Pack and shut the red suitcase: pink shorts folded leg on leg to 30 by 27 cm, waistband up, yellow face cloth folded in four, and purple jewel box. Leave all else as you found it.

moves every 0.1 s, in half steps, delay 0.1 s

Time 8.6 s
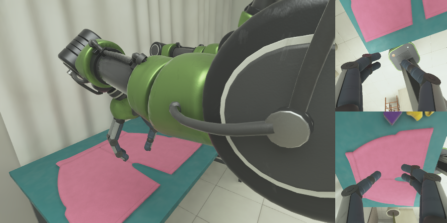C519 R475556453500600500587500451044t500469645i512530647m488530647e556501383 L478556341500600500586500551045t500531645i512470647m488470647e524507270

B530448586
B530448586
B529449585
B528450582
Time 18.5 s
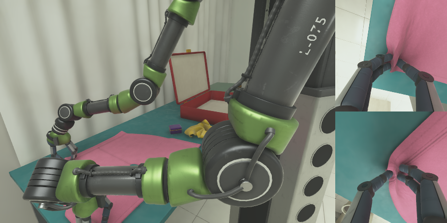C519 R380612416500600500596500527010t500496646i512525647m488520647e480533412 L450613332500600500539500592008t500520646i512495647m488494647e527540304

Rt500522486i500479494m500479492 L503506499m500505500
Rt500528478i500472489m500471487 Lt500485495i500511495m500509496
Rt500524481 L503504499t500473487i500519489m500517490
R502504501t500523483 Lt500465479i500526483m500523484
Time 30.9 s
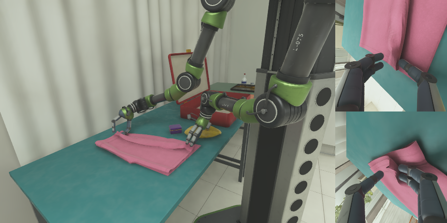C519 R425607477461575447577558526032t500475645i512524646m488524647e528538472 L525607435447574458529562573032t500525646i512476646m488476647e580542365

R498500492516498489500 L497502493512500484500
R498500492517498487500 L497502493513500482500
R499500494519498488500 L496502495514500481500
R499500494520498487500 L498502496514500481500
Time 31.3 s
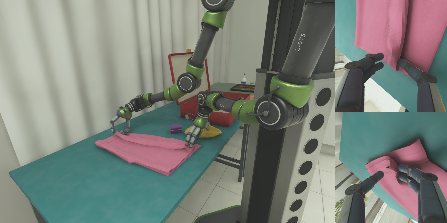C519 R425608476467582453580551532032t500475645i512524646m488524647e528538470 L525608434454581463534554577032t500525646i512476646m488476647e580542363

R497498493522498488500 L498500496514500481500
R497498493522498488500 L496502495514500481500
R499498494522498488500 L496502495517500480500
R499500494521498485500 L498502496517500480500
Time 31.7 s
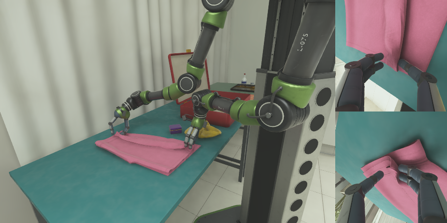C519 R424608475473589464583540538032t500475645i512524646m488524647e528538468 L524608434464588470539543581032t500525646i512476646m488476647e580543361

R499500497521498485500 L497502498517502480500
R499500497524496484500 L498502499516502477500
R499502497524496484500 L498504499516502477500
R499502497524496484500 L498504499516502477500
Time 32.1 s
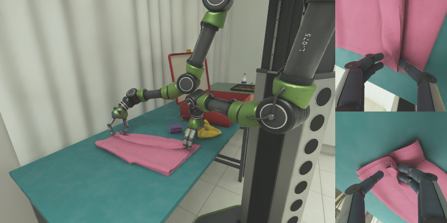C519 R424609475482595475585528544032t500475645i512524646m488524647e527538467 L524609433475595479545530584032t500525646i512476646m488476647e579543360

R499502497523498486500 L499506497518504478500
R499502497523498486500 L499506497517504480500
R501502498521498485500 L499506497515504479500
R502500501521496485500 L500504500514502481500
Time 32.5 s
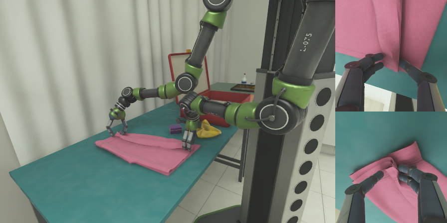C519 R424610475491599487586514548032t500475645i512524646m488524647e525538465 L524610434487599489549516586032t500525646i512476646m488476647e578543359

R506500506517498487500 L501500506514502481500
R513500517514498490500 L511500516511502486500
R523500531510500492500 L521498527509500489500
R530498540508500495500 L531498538507500493500
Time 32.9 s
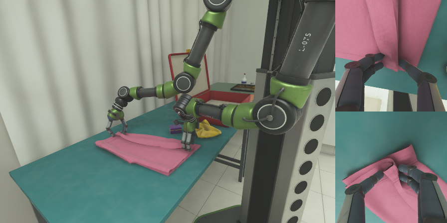C519 R425610477498600497586503550032t500475645i512524646m488524647e523537464 L524611435497600497551505586032t500525646i512476646m488476647e576543360

R533498542507500497500 L534498540
R530498540 L532498539502500497500
R529496537 L530498535
R527496533 L527496533
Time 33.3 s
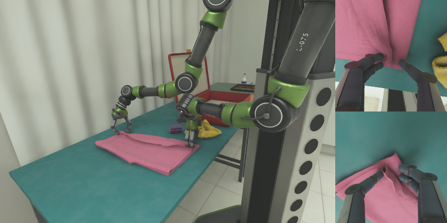C519 R430610484500600500587500550032t500475645i512524646m488524647e525538465 L529611442500600499551501586032t500525646i512476646m488476647e576542361

R523494528 L524496529
R517496518 L518498521
R511496509
hold
